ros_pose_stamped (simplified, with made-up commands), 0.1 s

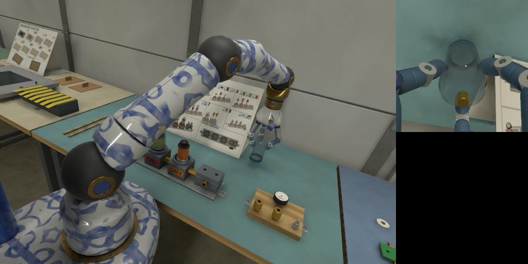R 606 -221 104, 1 0 -100, 24 97 1, 44, tips 0 -29 146, 27 15 146, -26 15 146. Base. Camera -152 -301 510, 80 36 -48, 47 -87 13
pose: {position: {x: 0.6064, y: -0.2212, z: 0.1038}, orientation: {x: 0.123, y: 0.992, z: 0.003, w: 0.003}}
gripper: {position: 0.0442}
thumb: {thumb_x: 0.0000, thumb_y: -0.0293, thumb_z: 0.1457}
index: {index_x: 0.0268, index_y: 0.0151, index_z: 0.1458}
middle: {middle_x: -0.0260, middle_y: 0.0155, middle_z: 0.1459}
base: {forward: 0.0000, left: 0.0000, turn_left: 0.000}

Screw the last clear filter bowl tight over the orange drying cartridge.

pose: {position: {x: 0.5812, y: -0.1984, z: 0.1315}, orientation: {x: 0.092, y: 0.996, z: -0.001, w: 0.000}}
gripper: {position: 0.0296}
thumb: {thumb_x: 0.0000, thumb_y: -0.0116, thumb_z: 0.1388}
index: {index_x: 0.0036, index_y: 0.0014, index_z: 0.1348}
middle: {middle_x: -0.0037, middle_y: 0.0023, middle_z: 0.1352}
base: {forward: 0.0000, left: -0.0002, turn_left: 0.000}
